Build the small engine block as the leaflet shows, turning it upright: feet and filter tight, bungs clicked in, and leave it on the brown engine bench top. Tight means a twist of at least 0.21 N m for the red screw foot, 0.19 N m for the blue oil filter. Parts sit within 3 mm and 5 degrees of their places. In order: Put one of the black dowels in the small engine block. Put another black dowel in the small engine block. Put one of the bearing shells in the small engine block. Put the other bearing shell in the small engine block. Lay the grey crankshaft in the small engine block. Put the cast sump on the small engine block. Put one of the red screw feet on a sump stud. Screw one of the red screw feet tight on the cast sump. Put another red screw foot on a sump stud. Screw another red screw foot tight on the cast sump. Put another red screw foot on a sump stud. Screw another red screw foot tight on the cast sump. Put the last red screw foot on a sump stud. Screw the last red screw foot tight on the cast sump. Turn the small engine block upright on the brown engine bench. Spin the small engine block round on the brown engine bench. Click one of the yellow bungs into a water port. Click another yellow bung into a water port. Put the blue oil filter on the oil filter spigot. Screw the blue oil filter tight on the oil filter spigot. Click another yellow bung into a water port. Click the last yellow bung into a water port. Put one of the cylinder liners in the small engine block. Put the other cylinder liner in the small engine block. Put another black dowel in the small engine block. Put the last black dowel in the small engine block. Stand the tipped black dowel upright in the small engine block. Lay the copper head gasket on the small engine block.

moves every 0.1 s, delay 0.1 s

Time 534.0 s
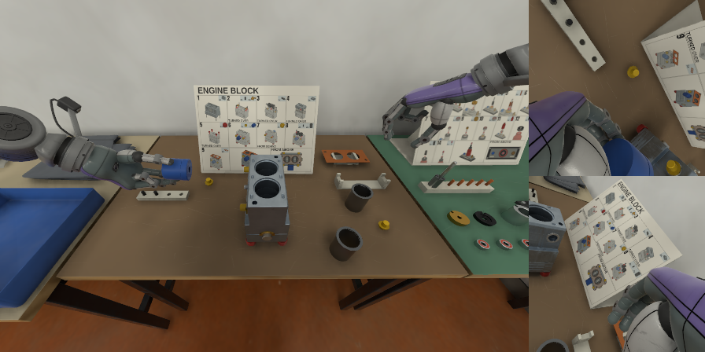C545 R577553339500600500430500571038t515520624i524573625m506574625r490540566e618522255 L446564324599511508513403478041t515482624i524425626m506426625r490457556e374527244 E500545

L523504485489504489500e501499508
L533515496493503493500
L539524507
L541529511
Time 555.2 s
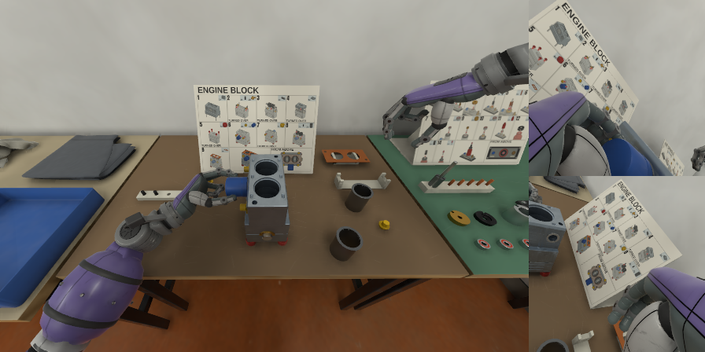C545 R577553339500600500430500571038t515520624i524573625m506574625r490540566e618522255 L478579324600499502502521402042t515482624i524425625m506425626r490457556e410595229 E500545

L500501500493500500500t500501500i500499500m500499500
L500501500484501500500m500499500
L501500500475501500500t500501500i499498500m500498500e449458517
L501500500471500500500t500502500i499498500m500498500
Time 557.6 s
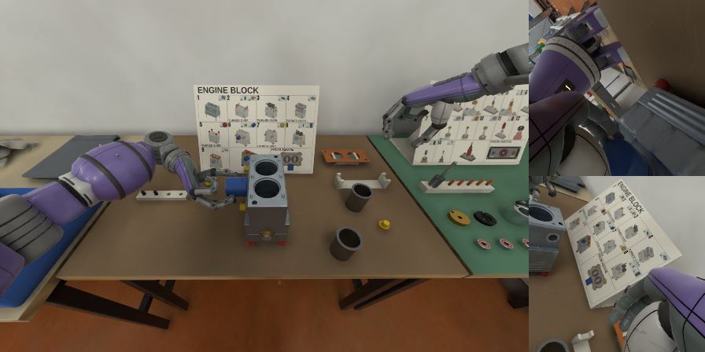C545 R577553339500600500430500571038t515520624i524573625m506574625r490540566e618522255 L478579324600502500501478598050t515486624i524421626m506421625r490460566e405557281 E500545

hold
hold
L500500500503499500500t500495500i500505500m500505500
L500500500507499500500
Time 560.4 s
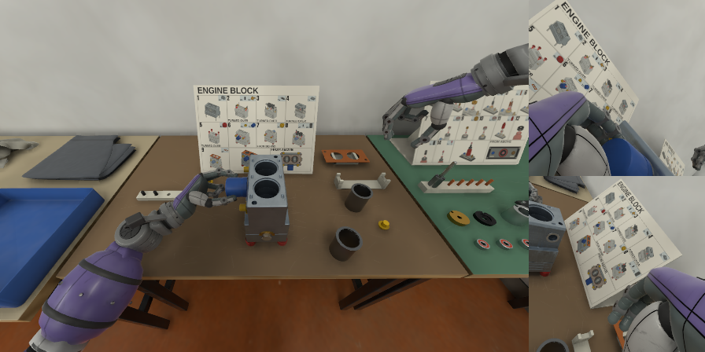C545 R577553339500600500430500571038t515520624i524573625m506574625r490540566e618522255 L478579324600499502502521402041t515481624i524425625m506424625r490457556e409595229 E500545

Lt500491499i499506499m500505499
L500501500497500500500t500497500i500502500m500502500
L500501500492500500500t500501500i500499500m500499500
L500500500483501500500t500501500
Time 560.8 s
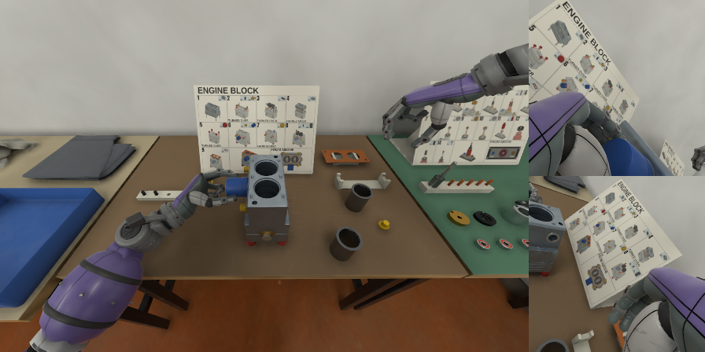C545 R577553339500600500430500571038t515520624i524573625m506574625r490540566e618522255 L478579324600499502502519402042t515482624i525425626m506424625r490457556e409594229 E500545

L501500500475501500500t500502500i499498500m500498500
L501500500471500500500t500502500i499498500m500498500
L501500500472500500500t500502500i500497500m500498500
L499499500472500500500i500498500e462432535
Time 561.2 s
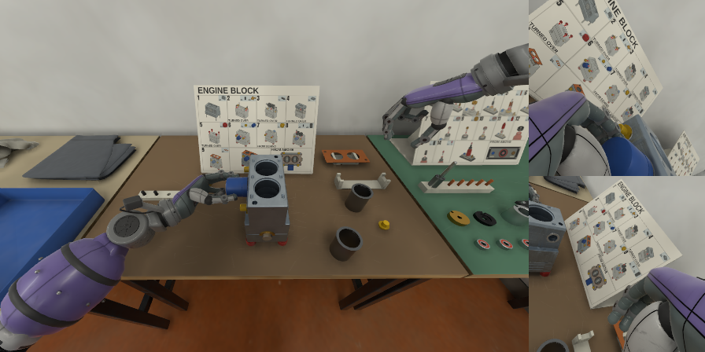C545 R577553339500600500430500571038t515520624i524573625m506574625r490540566e618522255 L479579324600500501501482402048t515484624i524422626m506421625r490457556e387572239 E500545

L498499500471499500500r500502505
L497500500466499500500r500503506
L498501500461499500500r500503507
L500501500457500500500r500500506
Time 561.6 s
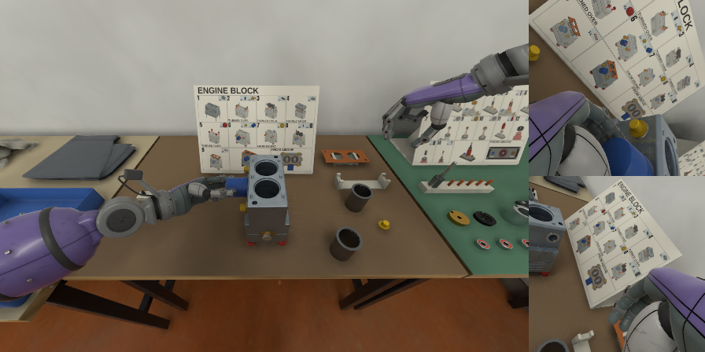C545 R577553339500600500430500571038t515520624i524573625m506574625r490540566e618522255 L478579324600500502502441420050t515485624i524420626m506421625r490460560e380554249 E500545

L500500501451500500500
L500499501447500499500
L500499500446500499500r500500501e515498533
L501499500445500499500
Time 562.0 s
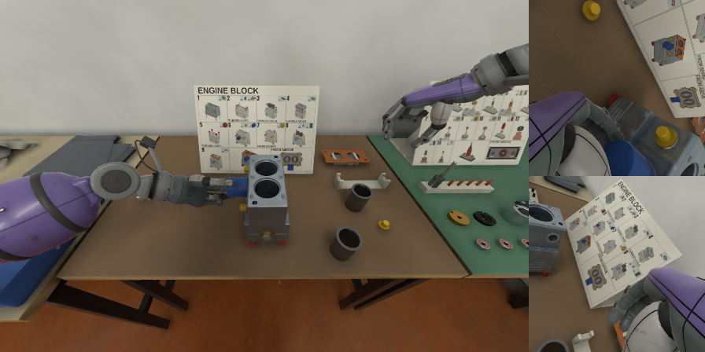C545 R577553339500600500430500571038t515520624i524573625m506574625r490540566e618522255 L478579324600501503502405469050t515486624i524420626m506421625r490459565e383553256 E500545

L502499500446501500500
L502499500445501499500
L502500501445501499500
L502500501445500499500
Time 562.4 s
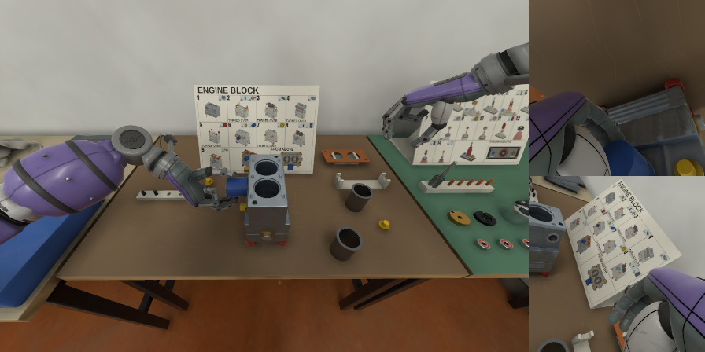C545 R577553339500600500430500571038t515520624i524573625m506574625r490540566e618522255 L478579324600502502501411546050t515486624i524420626m506421625r490460566e391554270 E500545

L502500501445500499500e530507526
L501500500456500499500
L501500500476501499500
hold
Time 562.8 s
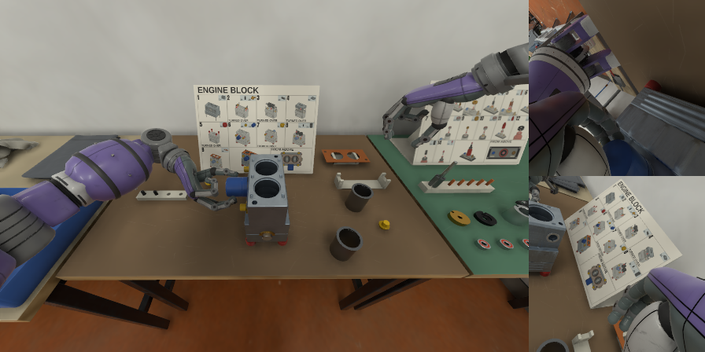C545 R577553338500600500430500571038t515520624i524573625m506574625r490540566e618522255 L478578324600502500501467595050t515486624i524420626m506421625r490460566e403556280 E500545

hold
hold
L500500501503499500500t500495500i500505500m500505500
L500500500508499500500
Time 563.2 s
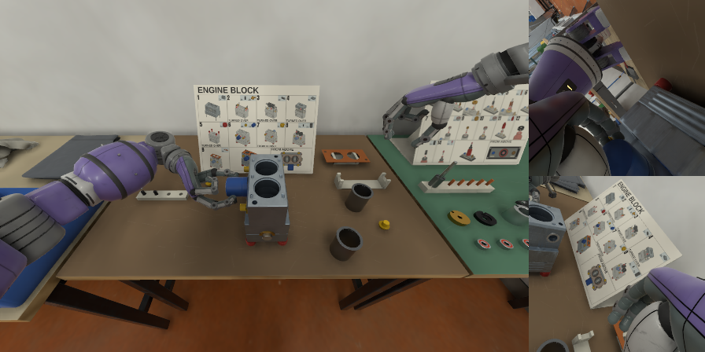C545 R577553339500600500430500571038t515520624i524573625m506574625r490540566e618522255 L478579324600502499501473596050t515486624i524420626m506421625r490460566e404557281 E500545

L500500500517500500500t500495500i500506500m500505500
L500500500527500500500t500494499i499504499m500503499
L500500500539500500500t501480496i499510498m500509497r500500498
L500500500549500501500t502467490i498516496m500515495r500500497
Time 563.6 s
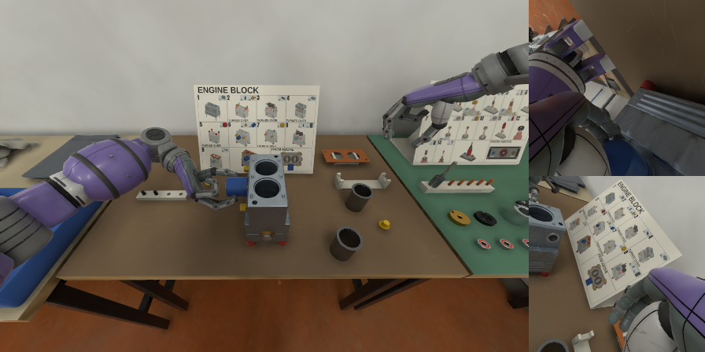C545 R577553339500600500430500571038t515520624i524573625m506574625r490540566e618522255 L478579324600502500501445584043t515483625i524425626m506424625r490460566e398555277 E500545

L500500499554500501500t502466490i498517496m500516495
L499500499554500501500t502467490r500500497e472491469
L499501499553500501500t502470492i498516497r500500497
L499501499554500501500t501473493i499514497m499514496
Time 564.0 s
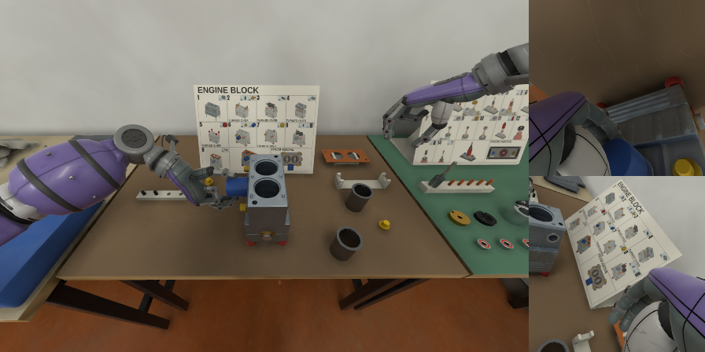C545 R577553339500600500430500571038t515520624i524573625m506574625r490540566e618522255 L478578324600502502501405530041t515481624i524426625m506425625r490460562e389553268 E500545

L499501499555501501500t501476494i499512498m499512497r500500497
L500501499553500501500t500479495i499510498m500510497
L500501499554500500500t500482496i499509498m500508498r500499497
L500501499551500500500t500484497i499508499
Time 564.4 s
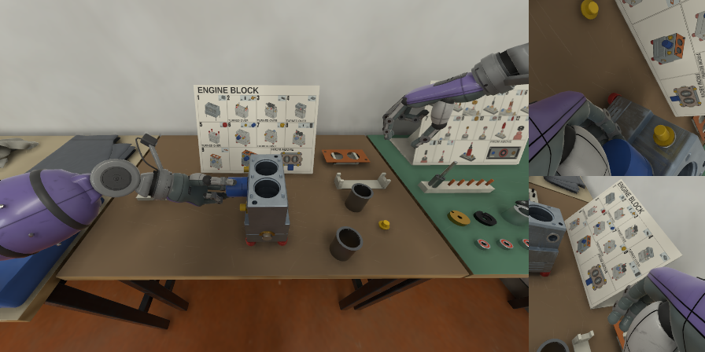C545 R577553339500600500430500571038t515520624i524573625m506574625r490540566e618522255 L478578324600501502502413452041t515482624i524426625m506425625r490460559e381553254 E500545

L500501499543500500500m500508498
L501501499533500500500t500483497i499509499m500509498r500499499e505523484
L501502500529500500500t500482496i499511498m500511497
L502502500528500499500t500481496r499499499
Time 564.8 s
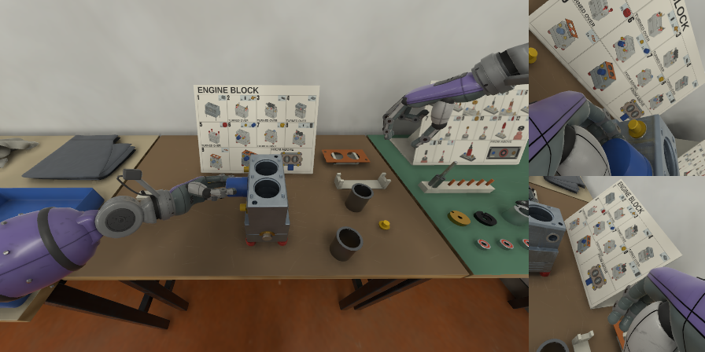C545 R577553339500600500430500571038t515520624i524573625m506574625r490540566e618522255 L479578324600501502502464407042t515481624i524425626m506424625r490458557e383564243 E500545

L501502500531500499500r499499499
L500502500534500499500t500480496
L500502499532500499500t501479495
L499502499519499499500
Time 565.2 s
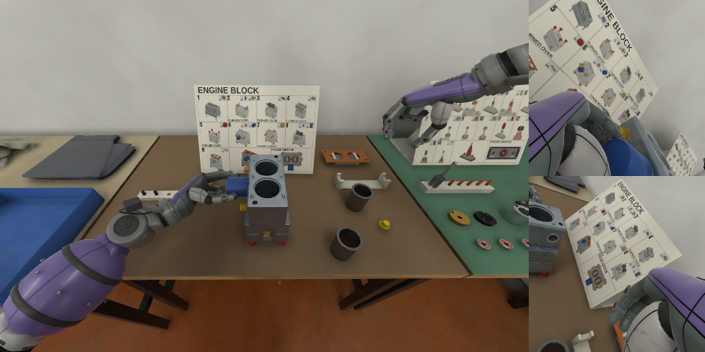C545 R577553339500600500430500571038t515520624i524573625m506574625r490540566e618522255 L478578324600500502502510401041t515482624i524425625m506425625r489457556e406592230 E500545

hold
hold
hold
L500501500497501499500t500486498i499507499m500507499
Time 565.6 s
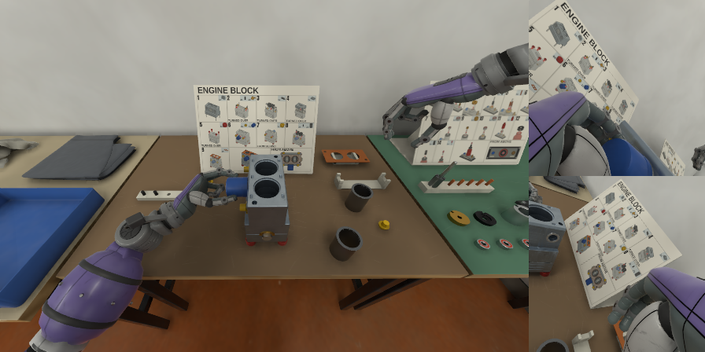C545 R577553339500600500430500571038t515520624i524573625m506574625r490540566e618522255 L478579324600499502502521402041t515481624i524425625m506424625r489457556e409595229 E500545

L500501500492501499500t500497500i500502500m500502500
L500501500483501500500t500501500i500499500m500499500
L501501500474500500500t500501500i500498500m500499500
L501500500471500500500t500502500i500498500m500498500e444442527
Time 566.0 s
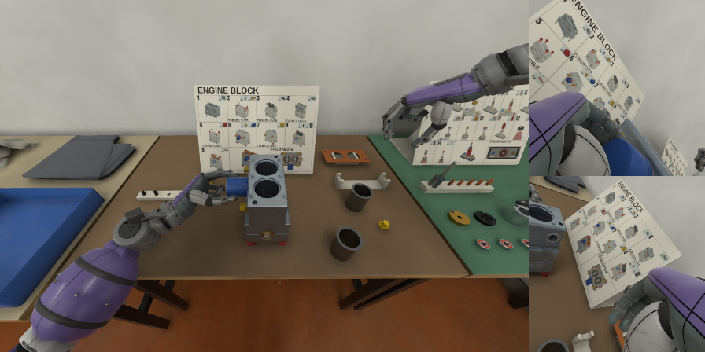C545 R577553339500600500430500571038t515520624i524573625m506574625r490540566e618522255 L478579324600499501502509400044t515483625i525424626m507423626r489457556e403590230 E500545

L500499500472500500500t500502500i500498500m500498500
L499500500473500500500t500502500i500498500m500497500
L498500500472500500500m500499500
L498500499469500500500t500501500i499499500r500502504
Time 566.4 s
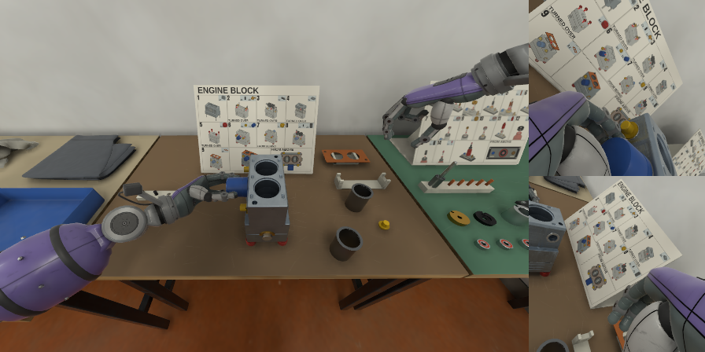C545 R577553339500600500430500571038t515520624i524573625m506574625r490540566e618522255 L479579324600500502501464407049t515485624i525421626m507420626r489457556e381560246 E500545

L498501500465499500500r500501505e495476515
L499500501461499500500r501501505
L500500501455500500500r501501506
L501500500450500500500
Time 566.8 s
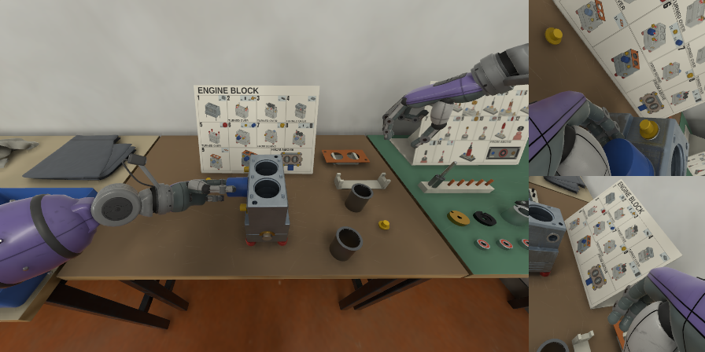C545 R577553339500600500430500571038t515520624i524573625m506574625r490540566e618522255 L478579324600500503502427432050t515485624i524421626m507421626r489458560e380553250 E500545

L501499500448500500500r500501504
L501499500448500499500e517499533
L501499500447501499500
L501499501448501499500
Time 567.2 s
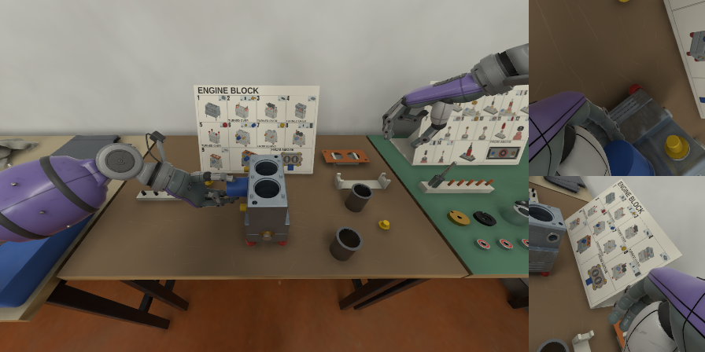C545 R577553339500600500430500571038t515520624i524573625m506574625r490540566e618522255 L478579324600502503502400500050t515486624i524421626m507421626r490460565e385552262 E500545

L502500501448500499500
L502500500448500499500
L502500500447500499500r500500501
L502500501448500499500
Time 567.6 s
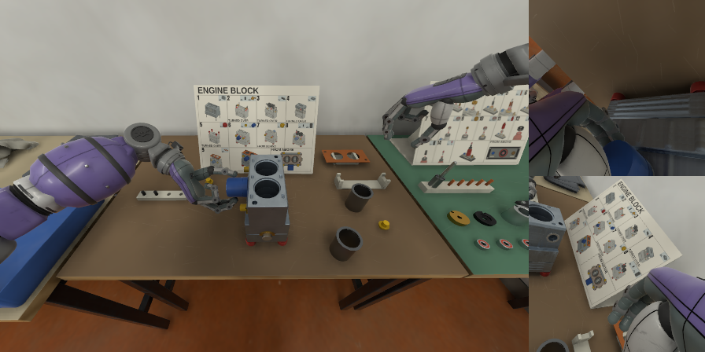C545 R577553339500600500430500571038t515520624i524573625m506574625r490540566e618522255 L478579324600503501501428570050t515486624i524421626m507421626r490460565e396555275 E500545

L501500501448500499500e528510519
L501501500454500499500
L501501500473500499500
hold
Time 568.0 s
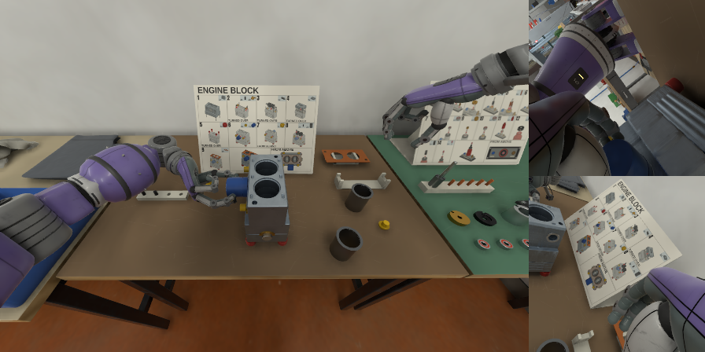C545 R577553339500600500430500571038t515520624i524573625m506574625r490540566e618522255 L478579324600502499501494600050t515486624i524421626m507421626r490460566e407559283 E500545

hold
L500500500
Lt500496500i500504500m500504500
L500500500503500500500t500495500i500505500m500506500
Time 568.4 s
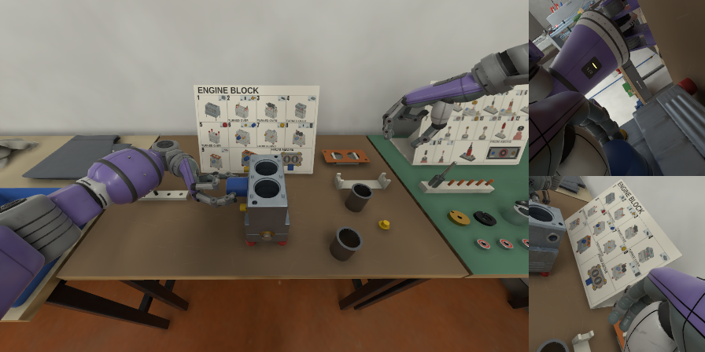C545 R577553339500600500430500571038t515520624i524573625m506574625r490540566e618522255 L478579324600502499501502600050t515486624i524421626m507421626r490460566e408560283 E500545

L500500500509500500500t500495500i500505500
L500500500519500500500t500498500i500501500m500502500
L500500500530500500500t501483497i499508498m500508497r500500498
L500500500539500500500t502470492i499514497m499514495r500500497
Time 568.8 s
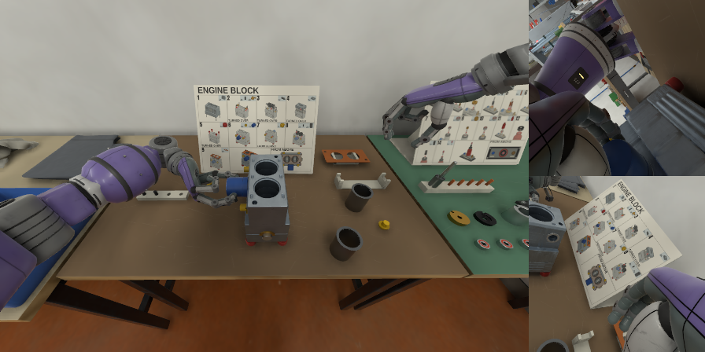C545 R577553339500600500430500571038t515520624i524573625m506574625r490540566e618522255 L478579324600502499501482598044t516483625i524424626m506424626r490460566e406559282 E500545

L500499500547500501500t502466489i499516496m499516494e474487484
L499499500549500501500t501468491m500516495r500500497
L499500499550501501500t500471492i498515497r500500497
L499500499550500501500t500473493i498514497m500514496
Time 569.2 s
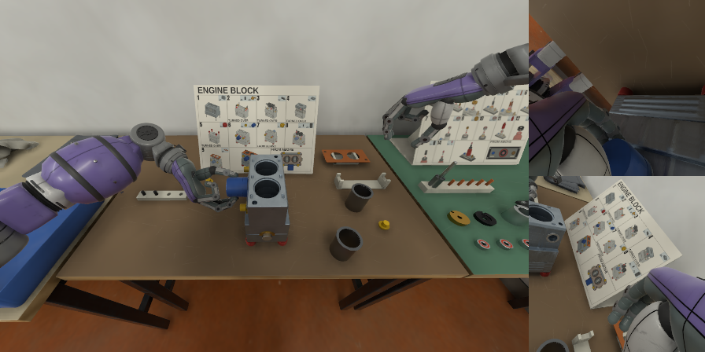C545 R577553339500600500430500571038t515520624i524573625m506574625r490540566e618522255 L479579324600502501501424565040t516481624i524426625m506425625r490460563e396554276 E500545

L499500499550500500500t500476494i498511498m499512497r500500497
L499500499550500500500t499480495i499509498m500510497
L500500498543500501500t499482497i499508499m500509498r500499497e482495473
L500500498524500501500t498484497r500499497
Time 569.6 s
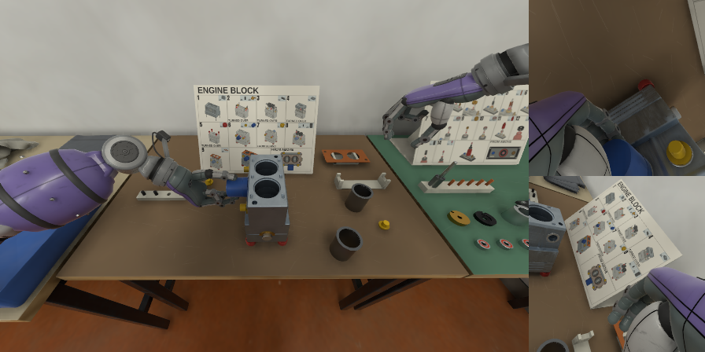C545 R577553339500600500430500571038t515520624i524573625m506574625r490540566e618522255 L479579324600501502502400491041t518481624i523425625m506425625r490459559e385552261 E500545

L499500499509500500500t495484497
Lr500499498
L500500500500500500500t493484496
L500500500504500500500t492483496r500498499
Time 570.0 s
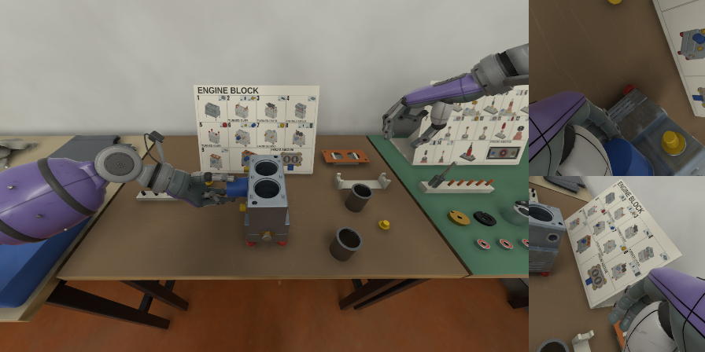C545 R577553339500600500430500571038t515520624i524573625m506574625r490540566e618522255 L479579324600501502502401484041t519481625i523425625m506425625r490458556e384552259 E500545

L500501500516500500500
L500500500524500500500t492481495i500511498m501510497
L500500499516500500500t492480495
L500500499507500500500
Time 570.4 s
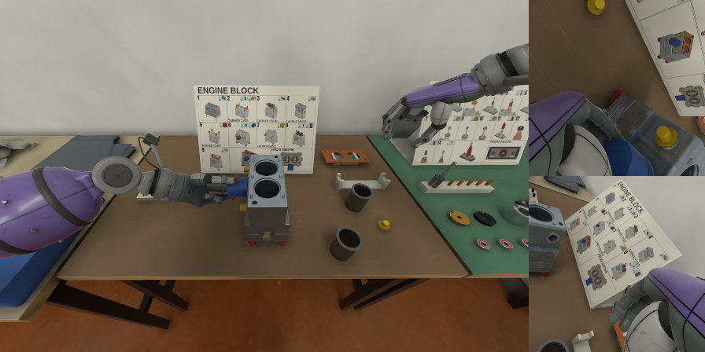C545 R577553339500600500430500571038t515520624i524573625m506574625r490540566e618522255 L479579324600501502502407463041t519481624i523425625m506425625r490457555e382552256 E500545

Lt491481495
hold
L500500500505500500500
L500500500517500500500
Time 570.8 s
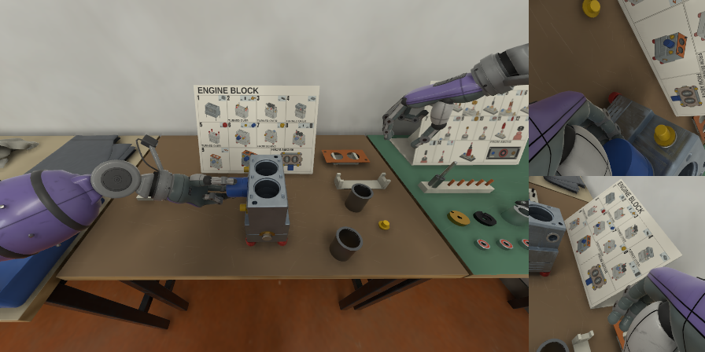C545 R577553339500600500430500571038t515520624i524573625m506574625r490540566e618522255 L479579324600501502502408461041t519482624i524425625m506426625r490457555e382552255 E500545

L499500500525500500500t489480495i500510498
L499500498518500500500
hold
hold
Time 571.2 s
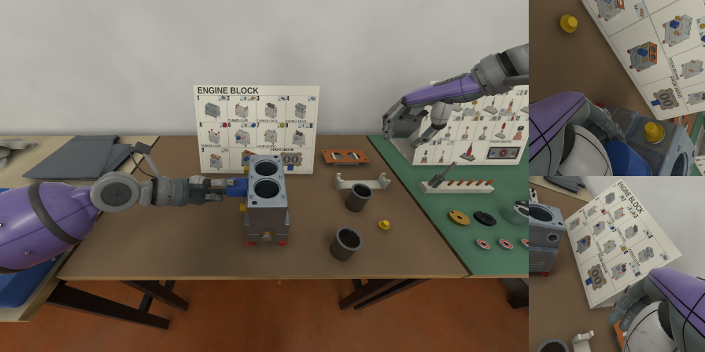C545 R577553339500600500430500571038t515520624i524573625m506574625r490540566e618522255 L478578324600500503502419441040t521480624i524426625m506425625r490457555e381553252 E500545

hold
Lt494489498i499505499m500507498
L499502498t498497500i500501500m500502500
L498502498t500501500i500499500m500499500
Lt499501500i500499500m500499500
L498501498t498502500i500498500m500498500
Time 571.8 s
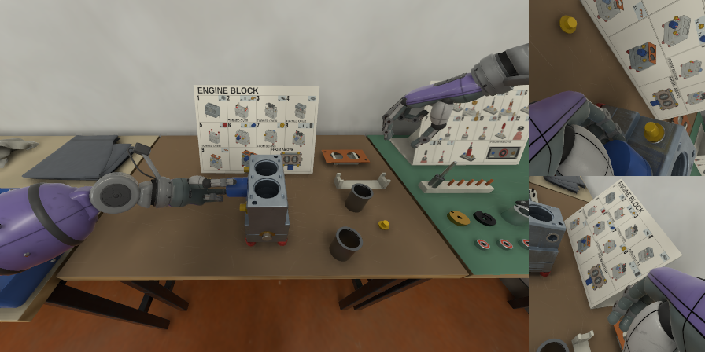C545 R577553339500600500430500571038t515520624i524573625m506574625r490540566e618522255 L478579324600500503502420440042t523482625i525425625m506424626r490457555e381553252 E500545

L498501499t499502500i500498500m500498500
L496500500t497507500i500493500m500494500r500501502
L492500500t496507500i499493500r500501505
L484500500t495505500i499495500r500501506
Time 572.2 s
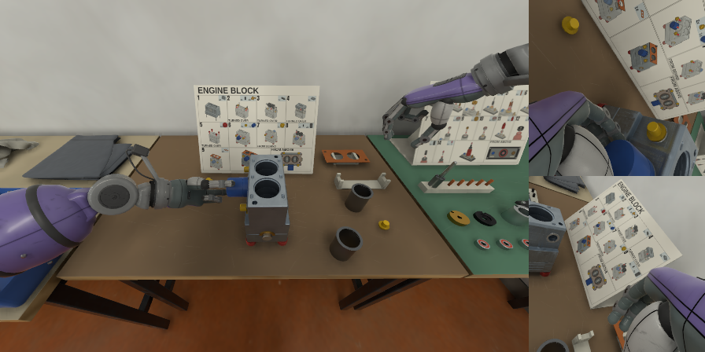C545 R577553339500600500430500571038t515520624i524573625m506574625r490540566e618522255 L477579324600500502502420440049t521485625i525422625m506421626r490457556e380553251 E500545

L478499500t496502500r500501505
L480499499r500501505
L486500500r500502504
L494500500t499500500r500501503
